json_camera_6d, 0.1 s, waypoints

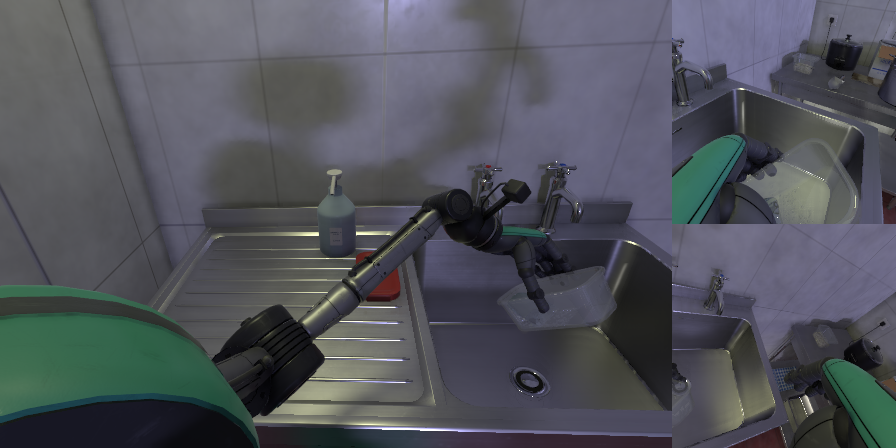R 403 -104 290, 4 88 47, 74 -34 58, 96, tips 15 -12 123, 21 106 124, 4 106 125, -13 107 122, -28 104 102. L 349 104 571, 48 87 -13, -77 34 -53, 85, tips 15 2 124, 21 -103 125, 4 -93 126, -12 -96 122, -28 -98 106. Camera 507, -4 -88 -47
{"right": {"position": [0.403, -0.104, 0.290], "rotation": [-0.668, -0.326, 0.669, 0.743, -0.342, 0.575], "gripper": 0.096, "thumb": [0.015, -0.012, 0.123], "index": [0.021, 0.106, 0.124], "middle": [0.004, 0.106, 0.125], "ring": [-0.013, 0.107, 0.122], "little": [-0.028, 0.104, 0.102]}, "left": {"position": [0.349, 0.104, 0.571], "rotation": [0.420, -0.353, -0.836, -0.773, 0.343, -0.534], "gripper": 0.085, "thumb": [0.015, 0.002, 0.124], "index": [0.021, -0.103, 0.125], "middle": [0.004, -0.093, 0.126], "ring": [-0.012, -0.096, 0.122], "little": [-0.028, -0.098, 0.106]}}

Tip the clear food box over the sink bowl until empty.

{"right": {"position": [0.403, -0.103, 0.290], "rotation": [-0.668, -0.326, 0.669, 0.743, -0.342, 0.575], "gripper": 0.096, "thumb": [0.015, -0.012, 0.123], "index": [0.021, 0.106, 0.124], "middle": [0.004, 0.106, 0.125], "ring": [-0.013, 0.107, 0.122], "little": [-0.028, 0.104, 0.102]}, "left": {"position": [0.355, 0.090, 0.571], "rotation": [0.373, -0.485, -0.791, -0.747, 0.349, -0.566], "gripper": 0.071, "thumb": [0.017, -0.033, 0.123], "index": [0.021, -0.085, 0.128], "middle": [0.004, -0.089, 0.125], "ring": [-0.013, -0.092, 0.122], "little": [-0.028, -0.098, 0.106]}}
